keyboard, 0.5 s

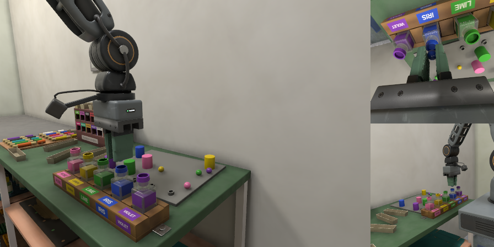R -131 128 401, 0 100 0, -72 0 69, 15. Base. Camera 250, 0 18 98, 100 1 0

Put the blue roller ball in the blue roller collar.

> d1 f14 x5
